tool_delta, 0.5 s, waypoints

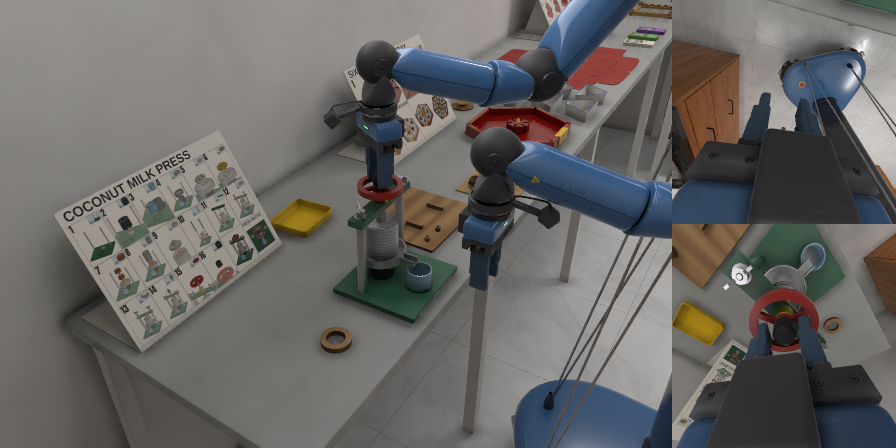R 55 540 1017, 0 100 0, 39 0 -92, 36. L 214 613 789, 0 100 0, 57 0 82, 34. Base. Camera 788, -3 54 84, 100 6 0

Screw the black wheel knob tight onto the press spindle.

R500500500500500430500 L500500500 B500500500
